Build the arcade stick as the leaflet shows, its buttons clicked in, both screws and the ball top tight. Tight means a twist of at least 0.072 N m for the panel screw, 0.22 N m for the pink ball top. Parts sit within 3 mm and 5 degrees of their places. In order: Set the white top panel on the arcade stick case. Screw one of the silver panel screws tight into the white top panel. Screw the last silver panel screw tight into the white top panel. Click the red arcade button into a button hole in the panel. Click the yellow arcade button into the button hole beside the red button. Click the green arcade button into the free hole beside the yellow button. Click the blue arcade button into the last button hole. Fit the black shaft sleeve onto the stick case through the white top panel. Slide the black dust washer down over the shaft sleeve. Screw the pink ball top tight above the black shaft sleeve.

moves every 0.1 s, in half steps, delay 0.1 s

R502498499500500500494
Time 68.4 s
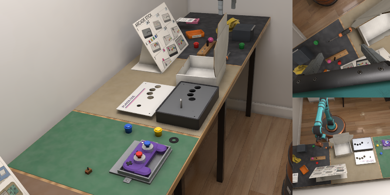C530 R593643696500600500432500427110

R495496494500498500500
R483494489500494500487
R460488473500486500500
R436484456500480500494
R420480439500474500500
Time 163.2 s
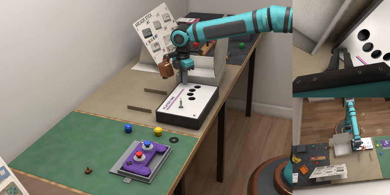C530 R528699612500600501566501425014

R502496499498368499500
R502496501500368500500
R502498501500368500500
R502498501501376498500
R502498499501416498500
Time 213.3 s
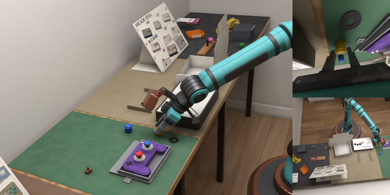C530 R493706533436577508487500401032

R502498499500500500496
hold
hold
R504482501
R505462504
R514428517500504500500
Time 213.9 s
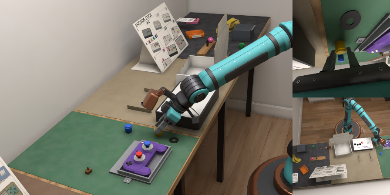C530 R493704533437577508487500401032

R524404530500508500500
R538388549498512499500
R546390562498514499500
R553398574498516499500
R559410582500518500500
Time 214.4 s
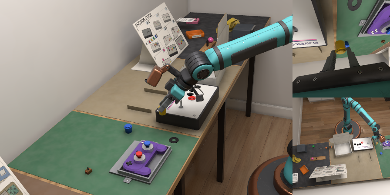C530 R501682544438577513479499402032

R566426593502520501500
R572446601502520501500
R574476608502520499500
R576502610502520499500
R574526610502520499500
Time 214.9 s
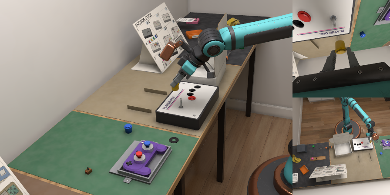C530 R517672567441577522464499407032

R573544605502520501500
R566562595502520501500
R558574580502518501500
R538572553
R521558527502506501500
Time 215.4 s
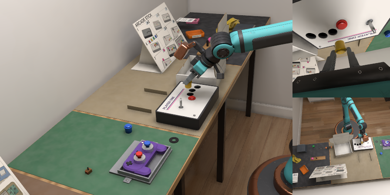C530 R531685587444577530452499412032

R508532509
hold
R501500498
hold
hold
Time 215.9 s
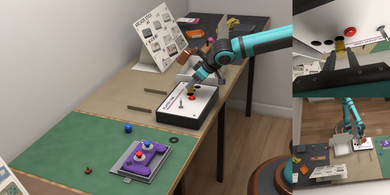C530 R531690588444577531451500413032

hold
R502498499
hold
R502500499
hold
hold
R501498498
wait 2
R502504499
R502512499
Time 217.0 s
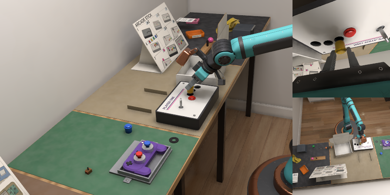C530 R531690587444577531451500413032

R501518498
R501518498
R501516498
R502516499
R502516499
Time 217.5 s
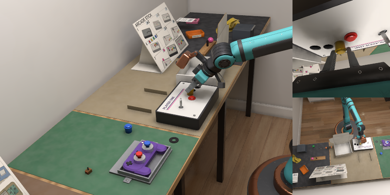C530 R531694587444577531451500413032

R502518499
hold
hold
hold
hold
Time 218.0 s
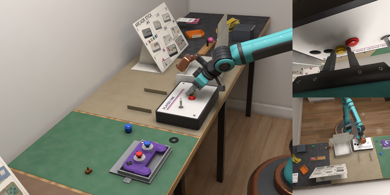C530 R531697587444577531451500413032

R501498498500500500510
R501498498500500500507
hold
hold
R502496501
R502490501
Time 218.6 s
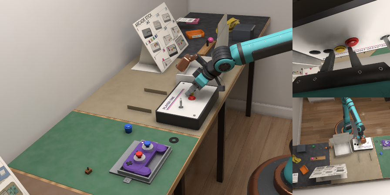C530 R531697587444577531451500413039

R502486501
R501484498
R501488498
hold
R502496501
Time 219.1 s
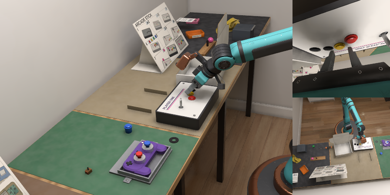C530 R531695587444577531451500413039

R502496501500500500461
hold
hold
hold
hold
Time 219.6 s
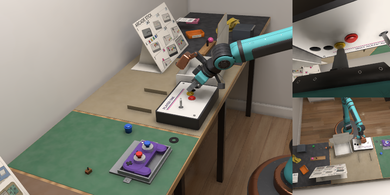C530 R531694587444577531451500413000

R501504498
R500510500
R500514500
R499516502
R497520503
R495526503
